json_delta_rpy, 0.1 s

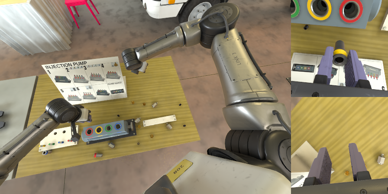R 553 -240 267, 24 -42 -87, -86 -50 0, 33. L 473 167 223, 1 0 -100, 50 87 0, 23. Base. Camera 207 -33 785, 31 -22 -93, -57 -82 0

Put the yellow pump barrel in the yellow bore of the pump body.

{"left": {"position": {"x": -17.6, "y": -2.8, "z": -0.8}, "grip": 0.00}}
